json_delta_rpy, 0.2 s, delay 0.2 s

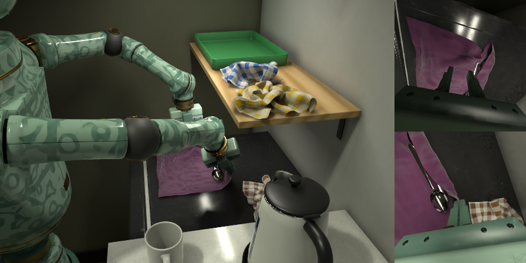R 631 72 54, 43 28 -86, 90 -21 38, 2. L 530 253 75, 7 -10 -99, 100 0 7, 33. Base. Camera 348 -768 679, 18 86 -48, 98 -21 -1

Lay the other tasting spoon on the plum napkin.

{"right": {"grip": 0.00}, "left": {"position": {"x": -9.6, "y": 6.1, "z": 1.3}, "rotation": {"roll": 1.9, "pitch": -0.2, "yaw": -0.1}, "grip": 0.32}}
